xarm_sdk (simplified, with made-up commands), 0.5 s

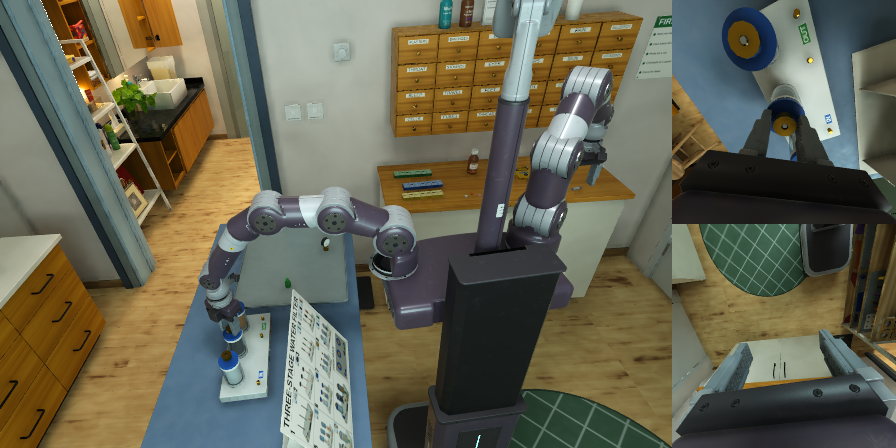R 298 -420 427, 0 0 -100, 0 100 0, 94. L 116 707 151, 0 0 -100, -55 -83 0, 35. Base. Camera -720 404 1111, 81 -5 -59, -10 -99 -6
right.set_servo_cartesian([297.9, -420.2, 426.8, -179.9, 0.0, 180.0])
right.set_gripper_position(850)
left.set_servo_cartesian([116.0, 707.2, 150.7, -179.9, -0.2, -33.5])
left.set_gripper_position(319)
base.move(0.0, 0.0, 0.0)

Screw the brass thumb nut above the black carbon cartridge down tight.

right.set_servo_cartesian([297.8, -420.0, 426.9, -179.9, -0.1, 180.0])
left.set_servo_cartesian([115.4, 707.5, 150.6, -180.0, -0.1, 26.3])
base.move(0.2, -0.2, 0.0)
